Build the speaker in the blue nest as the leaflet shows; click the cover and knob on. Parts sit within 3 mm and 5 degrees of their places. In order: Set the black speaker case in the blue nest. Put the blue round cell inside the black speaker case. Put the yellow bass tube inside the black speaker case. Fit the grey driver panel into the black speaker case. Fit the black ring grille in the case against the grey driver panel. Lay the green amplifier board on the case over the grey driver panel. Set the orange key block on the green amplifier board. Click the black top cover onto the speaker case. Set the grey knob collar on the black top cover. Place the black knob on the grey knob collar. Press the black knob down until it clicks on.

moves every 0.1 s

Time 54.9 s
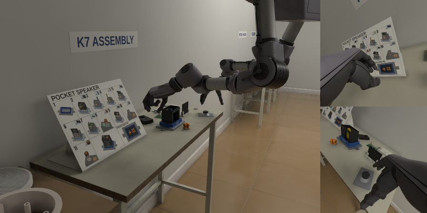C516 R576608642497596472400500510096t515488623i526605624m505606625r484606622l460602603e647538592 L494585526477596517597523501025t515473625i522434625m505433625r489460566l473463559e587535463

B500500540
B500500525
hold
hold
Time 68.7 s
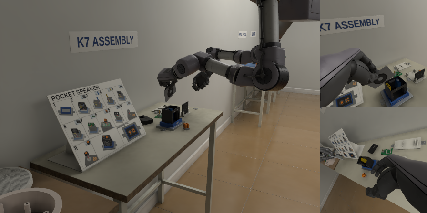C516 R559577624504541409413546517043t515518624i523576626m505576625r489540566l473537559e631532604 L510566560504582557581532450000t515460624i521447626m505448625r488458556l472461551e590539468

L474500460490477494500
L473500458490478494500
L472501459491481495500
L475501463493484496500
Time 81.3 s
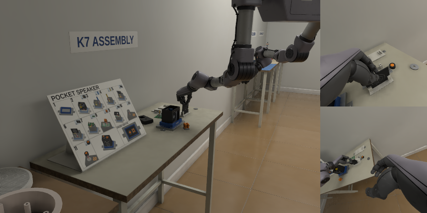C516 R629577669457541420433546559043t515518624i523576626m505576625r489540566l473537559e682532615 L538607638508594532581512443000t515462624i521447625m505449625r489460566l473463559e586543537

Lt503478491i499510495m500510494
Lt502480491r500500497l500500497
L500496500i499512496m500511495r500500497
L500490500r500500497l500500498
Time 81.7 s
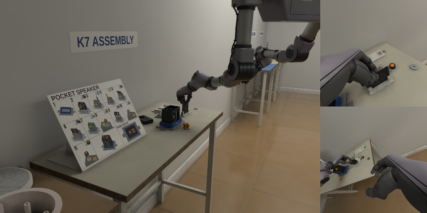C516 R629577669457541420433546559043t515518624i523576626m505576625r489540566l473537559e682532615 L538606638508594532581512443000t515461623i521447625m505449625r489460561l473463556e586543537

L500483499r500500497l500500498
L500478498
L498474493499500500500t502479491i499510495m500509494r500499497l500499498
L494469486498500500500
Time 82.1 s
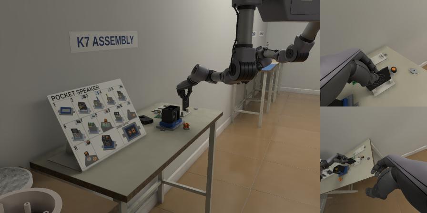C516 R630577669457541420433546559043t515518624i523576626m505576625r489540566l473537559e682532615 L537596636508595531581512443000t515461624i521448625m505450625r488460558l473462554e587543534

L489465476498501500500
L485466465497501500500r500499499l500499498
L483469457496501500500
L481473452496501500500
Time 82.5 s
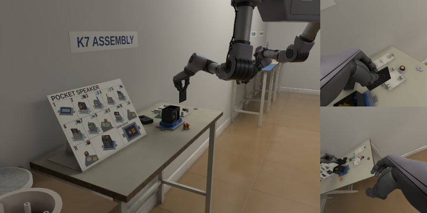C516 R630577669457541420433546559043t515518624i523576626m505576625r489540566l473537559e682532616 L531582621508596527580509441000t515461623i521447625m505450625r488458557l472461552e578539519

L479480449496501500500t503480492r500499499l500499499
L478486447496501500500
L480492450496501500500
L483498456496500500500
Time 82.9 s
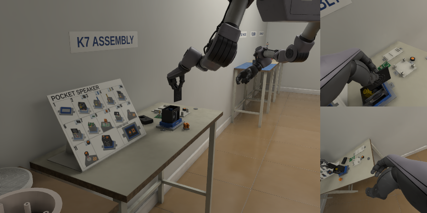C516 R629577669457541420433546559043t515518624i523576626m505576625r489540566l473537559e682532616 L522577599509597521580506440000t515461623i521447625m505450625r488458556l472460551e555521496

L487505467497500500500
L491510477497501500500
L495510486
L499505494
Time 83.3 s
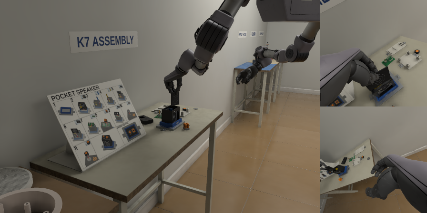C516 R629577669457541420433546559043t515518624i523576626m505576625r489540566l473537559e682532615 L519580590509598518579504439000t515461623i521447625m505450625r488458556l472460551e544508489

hold
hold
hold
L499501501500500501500
L499502501500500502500
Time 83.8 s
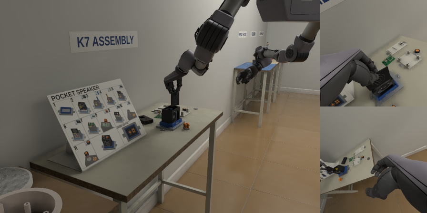C516 R629577669457541420433546559043t515518624i523576626m505576625r489540566l473537559e682532615 L519580590508598518579504439000t515461623i521447625m505450625r488458556l472460551e545509489

L499503501500500503500
L500504501
L500505500
L500506500
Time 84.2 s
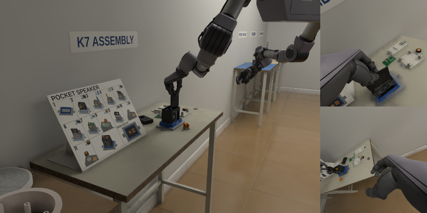C516 R630577669457541420433546559043t515518624i523576626m505576625r489540566l473537559e682532615 L519582590506598518579506439000t515461623i521447625m505450625r488458556l472460551e548512489

L500505501
L501502502501500499500
L501501502
L501501501501500499500
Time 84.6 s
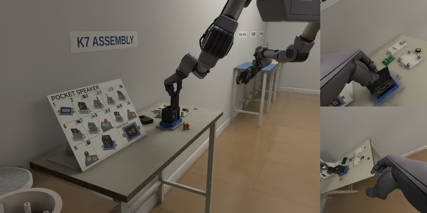C516 R629577669457541420433546559043t515518624i523576626m505576625r489540566l473537559e682532615 L519584591507598519579506439000t515461623i521447625m505450625r488458556l472460551e550513490

L500502499502500498500
L498503497504500497500
L497503496505500496500
L498503496505499496500
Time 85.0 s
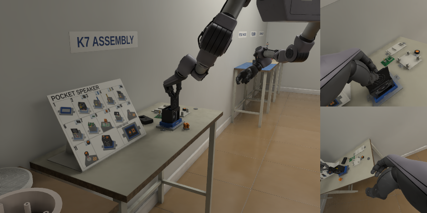C516 R629577669457541420433546559043t515518624i523576626m505576625r489540566l473537559e682532615 L519585590510597524579506439000t515461623i521447625m505450625r488458556l472460551e547510489

L499502496
L500502497502498499500
L501502498501498499500
L501503497501498499500
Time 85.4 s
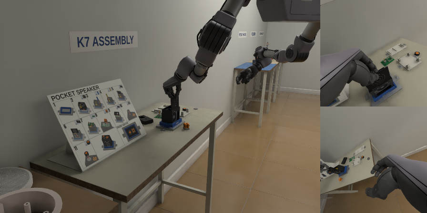C516 R629577669457541420433546559043t515518624i523576626m505576625r489540566l473537559e682532615 L519585589512595527581506442000t515461623i521447625m505450625r488458556l472460551e547509488

L501505498
L501508499
hold
hold
